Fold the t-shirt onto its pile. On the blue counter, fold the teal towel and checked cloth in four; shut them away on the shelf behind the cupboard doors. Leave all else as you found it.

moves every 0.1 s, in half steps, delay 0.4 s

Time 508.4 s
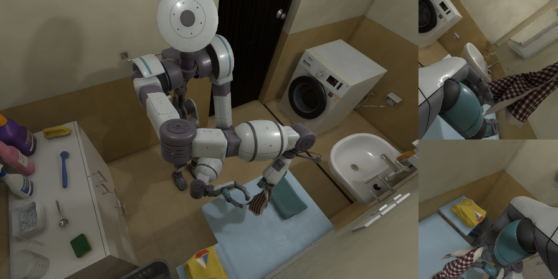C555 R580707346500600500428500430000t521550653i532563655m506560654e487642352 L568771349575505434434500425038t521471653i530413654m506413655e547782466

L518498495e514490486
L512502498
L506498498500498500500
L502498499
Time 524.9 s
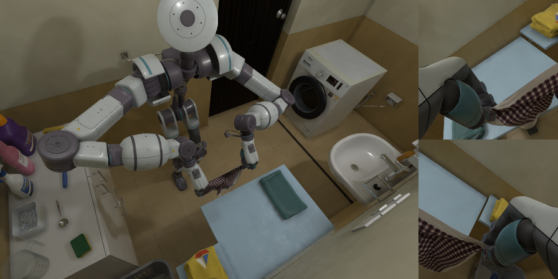C555 R508748357500600500548500412000t520550653i532562655m505561655e387662350 L569749390500600500452500588000t520452654i531438655m506440654e631730494

hold
hold
hold
hold
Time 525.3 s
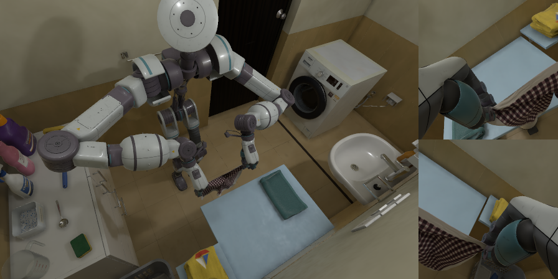C555 R508748357500600500548500412000t520550653i532562655m505561655e387662350 L569749390500600500452500588000t520452654i531438655m506440654e631730495

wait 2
R497500503503500501500 L499500503503498501500
R496500506505500502500 L498500505505498502500
R495502508508500503500 L497502508508500503500
R495502510508500505500 L493502511510500505500
R494502513511500507500 L492502512510500505500
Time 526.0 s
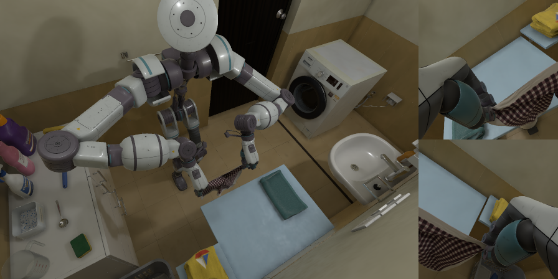C555 R508748357500600500548500412000t520550653i532562655m505561655e387662350 L569749390500600500452500588000t520452654i531438655m506440654e631730495

R494500513511500507500 L492502514511500507500
R492502514513500506500 L492502514513500506500
R492504514513500506500 L492504514513500506500
R490510514513500506500 L490508514513500506500
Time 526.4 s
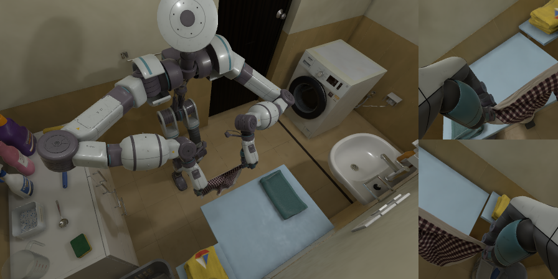C555 R507748358497600505548506412000t520550653i532562655m505561655e387662350 L568750392497600505452494587000t520452654i531438655m506440654e631730493

R491518516511500507500 L490516514514500508500
R493526515511500507500e509500495 L492524514511498507500
R494534513e509504495 L495534510508498503500
R497538508503498503500 L497540510
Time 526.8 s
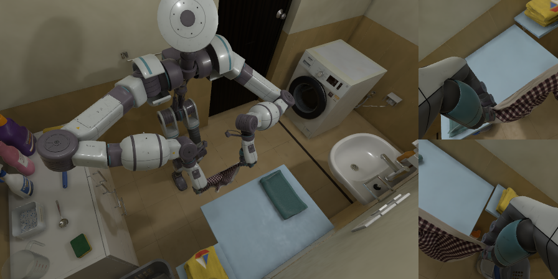C555 R505748362493599513547515413000t520550653i532562655m505561655e387661350 L566750395493599513452485587000t520452654i531438655m506440654e630730492

R496540506 L498540507
R497540503500500500500 L498540505
R498540501 L498538501
R499540498499500498500 L500540500e497508516
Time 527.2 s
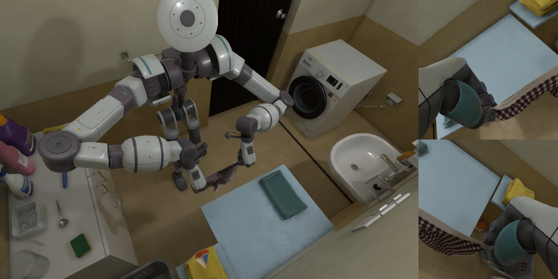C555 R504753365489597520547523415000t520550653i532562655m505561655e388661349 L564755398489597520452477585000t520452654i531438655m506440654e629732492

R501540497497500499500 L501540497497500499500e498508518
R503538497497500497500 L501540497496500500500e498510518
R503540497495500498500 L502540495496500500500
R502538493495500498500e511516494 L504540494495500498500
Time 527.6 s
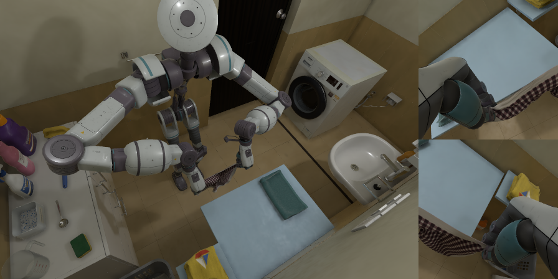C555 R503762366488597521547524415000t520550653i532562655m505561655e390665348 L564763399489597521452476585000t520452654i531438655m506440654e628735496

R503538490495500498500e513516495 L503536492495500498500
R505538490495500498500e511514494 L505538492495500498500
R505538490495500498500 L507538489495500498500
R507538489495500498500 L507538489495500498500
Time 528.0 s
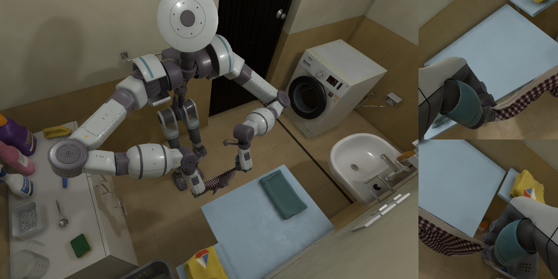C555 R504770365490598519547521414000t520550653i532562655m505561655e392670347 L564771398489598519452478585000t520452654i531438655m506440654e628737499

R507536485494500496500 L508536486495500498500
R508534482e502532499 L509534484494500496500
R509532479497500497500e496540501 L510534481494500496500
R510530477495500498500 L511530479495500498500
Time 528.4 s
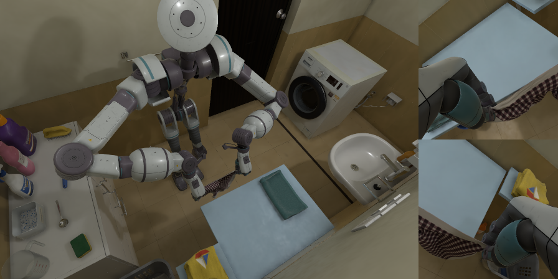C555 R505778363491598515547518414000t520550653i532562655m505561655e395673346 L565779396491598516452482586000t520452654i531438655m506440654e626740501

R512526476494500496500 L514526475495500498500
R513524474494500496500 L515526473495500498500
R513524474 L513526474495500498500
R515522471497500497500 L515522471
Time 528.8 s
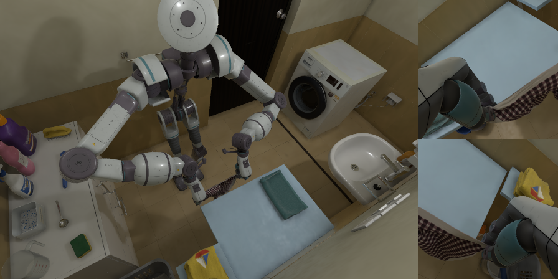C555 R507785359493599513548515413000t520550653i532562655m505561655e396679345 L567787393494599513452486586000t520452654i531438655m506440654e625742502

R517520470 L517518470497500499500
R518518468497500499500 L518516470497500499500e498498488
R518514468 L518516468497500499500e499496487
R517510466 L519510465
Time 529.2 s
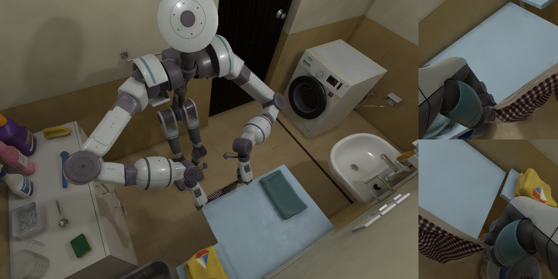C555 R510790354495599509548511413000t520550653i532562655m505561655e398683345 L570792387495599510451489587000t520452654i531438655m506440654e624744502

R517510466e517498494 L519508465
R517508466e519496493 L519506465
R518504463e517496494 L520506467
R517502466e516498496 L520504467
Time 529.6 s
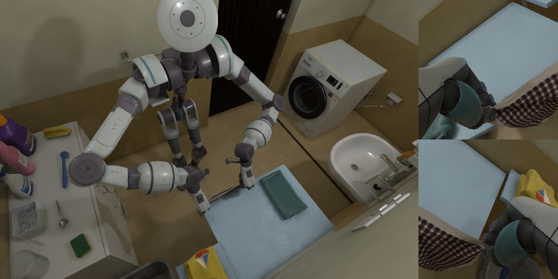C555 R514794347496600508548509413000t520550653i532562655m505561655e401684344 L574795381496600508451491587000t520452654i531438655m506440654e623744499

R517500470e514498497 L517500470
R512500476e512498498 L514498475
R508502482e507498497 L511500483
R505500490 L505500492
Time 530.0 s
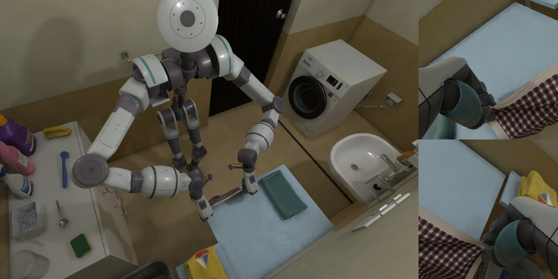C555 R517796340496600508548509413000t520550653i532562655m505561655e405684342 L578797374496600508452491587000t520452654i531438655m506440654e622744495

hold
L500500500
hold
hold
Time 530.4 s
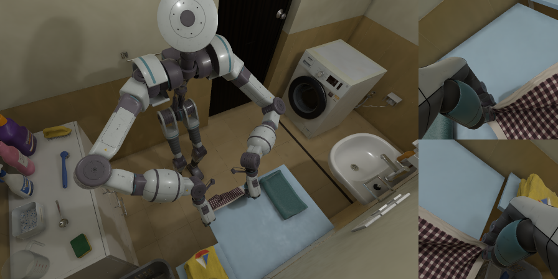C555 R520796335496600508548509413000t520550653i532562655m505561655e408684342 L581797368496600508452491587000t520452654i531438655m506440654e621744491

hold
hold
hold
hold
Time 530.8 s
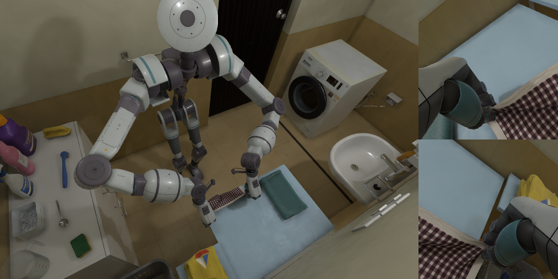C555 R520796335496600508548509413000t520550653i532562655m505561655e408683342 L581797368496600508451491587000t520452654i531438655m506440654e621744491

hold
hold
hold
hold
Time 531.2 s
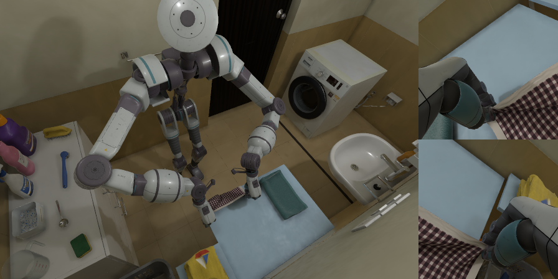C555 R520796335496600508548509413000t520550653i532562655m505561655e408683342 L581797368496600508451491587000t520452654i531438655m506440654e621744491

hold
hold
hold
hold
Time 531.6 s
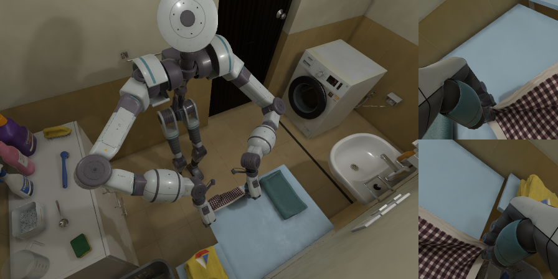C555 R520796335496600508548509413000t520550653i532562655m505561655e408683342 L581797368496600508451491587000t520452654i531438655m506440654e621744491

hold
hold
hold
hold
